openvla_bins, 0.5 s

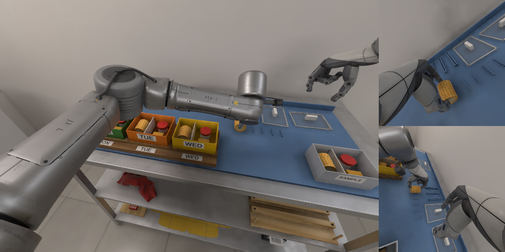R 423 -107 520, 1 74 67, -57 -55 61, 36, tips 13 15 134, 16 87 136, 7 47 80, -11 43 71. L 211 -26 670, 0 74 67, -20 66 -73, 33, tips 13 -16 134, 16 -83 135, 7 -47 80, -11 -44 71. Base. Head 0 42. Camera 487, 0 -74 -67

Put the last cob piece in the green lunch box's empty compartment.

128 128 128 128 128 128 88 128 128 128 128 128 128 128 128 128 128 128 128 128 128 128 128 128 128 37 129 119 127 129 135 127 128 128 123 128 128 123 128 128 128 128 128
